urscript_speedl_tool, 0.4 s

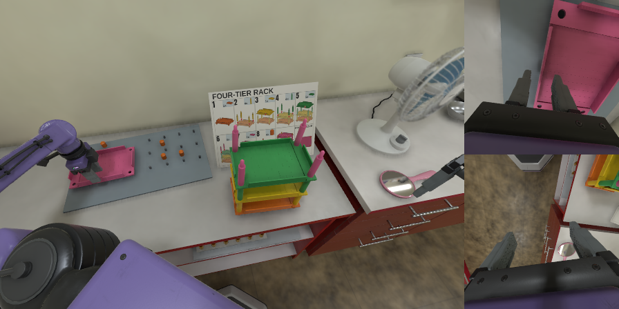R 366 320 132, 0 100 0, -49 0 87, 94. L -496 621 409, 1 100 0, -27 0 96, 38. Base. Head 27 51. Camera 692, 0 78 63, 100 0 0

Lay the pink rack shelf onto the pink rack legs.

speedl(in_tool([0.000, 0.000, 0.000, 0.00, 0.00, 0.00]), a=5) # right
rq_move(0) # right
speedl(in_tool([-0.006, -0.002, 0.060, 0.00, 0.00, -0.02]), a=5) # left
rq_move(152) # left
set_base([0.000, 0.000, 0.000])
set_head([0.00, 0.00])
